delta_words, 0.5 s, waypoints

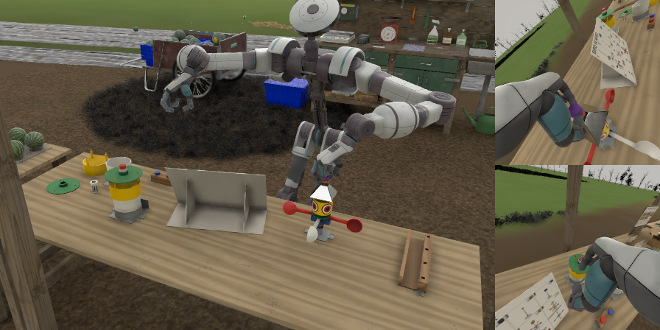R -285 631 1753, 12 93 -35, -95 0 -32, 20, tips 24 30 133, 25 87 135, 8 54 93. L 321 819 1504, 0 100 0, 92 -1 39, 11, tips 27 -35 133, 26 -80 135, 9 -54 81. Base. Camera 1085, 1 45 89, 100 -1 0

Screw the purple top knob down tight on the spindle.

R down 1 tipaway 0 open 1t500500500i500500500m500500499 L up 1 cw 14 close 11t497488496i502514494m500498497 B500500500
